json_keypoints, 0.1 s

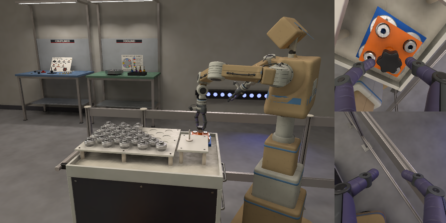R 480 -322 161, 66 -11 -74, -16 -99 0, 38, tips 0 -28 146, 0 27 147. L 449 256 105, 1 1 -100, 86 -51 0, 51, tips 0 34 146, 0 -33 147. Base. Camera -233 1586 623, 56 -79 -27, -82 -58 0
{"right": {"points": [400.4, -309.4, 250.4, 484.3, -293.6, 161.3, 474.9, -350.9, 161.2], "thumb": [0.0, -27.8, 145.5], "index": [0.0, 26.9, 146.6]}, "left": {"points": [448.1, 255.1, 225.0, 479.6, 237.9, 105.1, 419.1, 274.2, 104.8], "thumb": [0.0, 33.7, 145.8], "index": [0.0, -33.5, 146.7]}, "base": [0.0, 0.0, 0.000]}

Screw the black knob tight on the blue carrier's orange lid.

{"right": {"points": [400.4, -309.4, 250.1, 484.3, -293.7, 161.0, 475.0, -350.8, 160.9], "thumb": [0.0, -27.7, 145.5], "index": [0.0, 26.9, 146.5]}, "left": {"points": [448.3, 253.9, 225.0, 484.0, 252.0, 105.1, 413.6, 258.7, 104.9], "thumb": [0.0, 34.2, 145.9], "index": [0.0, -33.4, 146.7]}}
